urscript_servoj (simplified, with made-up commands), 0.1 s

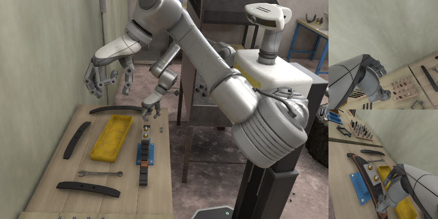R joints 26 89 -45 132 -128 44 -137, 427 -302 170, -1 0 -100, 93 37 -1, 17, tips 16 27 122, 17 75 124, 7 47 80, -11 43 71. L joints 96 70 -51 111 85 -97 62, 620 233 624, 0 0 -100, -100 0 0, 49, tips 13 -18 134, 25 -83 135, 6 -83 135, -11 -44 71. Torso joints 814. Base. Camera 624 850 939, -19 -83 -52, -98 19 5
right: servoj([0.4525, 1.5583, -0.7882, 2.3016, -2.2418, 0.7713, -2.3860])
right: rq_move(212)
right: set_thumb([0.016, 0.027, 0.122])
right: set_index([0.017, 0.075, 0.124])
right: set_middle([0.007, 0.047, 0.080])
right: set_ring([-0.011, 0.043, 0.071])
left: servoj([1.6779, 1.2169, -0.8934, 1.9365, 1.4798, -1.6963, 1.0839])
left: rq_move(134)
left: set_thumb([0.013, -0.018, 0.134])
left: set_index([0.025, -0.083, 0.135])
left: set_middle([0.006, -0.083, 0.135])
left: set_ring([-0.011, -0.044, 0.071])
set_torso([0.814])
set_base([0.000, 0.000, 0.0000])

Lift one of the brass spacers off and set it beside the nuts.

right: servoj([0.5135, 1.4177, -0.7916, 2.2733, -2.2794, 0.8964, -2.3740])
left: servoj([1.6779, 1.2186, -0.8922, 1.9386, 1.4815, -1.6962, 1.0850])
left: set_index([0.026, -0.083, 0.136])
left: set_middle([0.006, -0.084, 0.135])
left: set_ring([-0.011, -0.044, 0.072])
set_base([0.000, 0.000, 0.0001])
